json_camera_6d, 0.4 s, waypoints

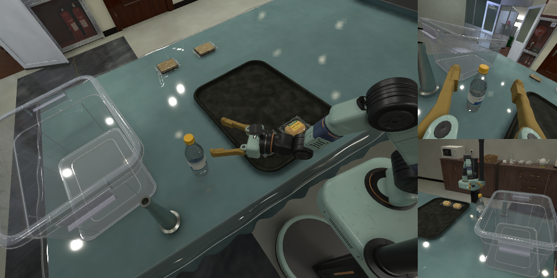R 33 -7 610, -92 -12 37, 31 -80 51, 100. Camera 756, -14 -57 -81
{"arm": {"position": [0.033, -0.007, 0.610], "rotation": [-0.239, -0.583, -0.777, 0.308, -0.804, 0.508], "gripper": 0.100}}

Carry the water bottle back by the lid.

{"arm": {"position": [0.034, -0.007, 0.609], "rotation": [-0.240, -0.582, -0.777, 0.309, -0.805, 0.507], "gripper": 0.100}}
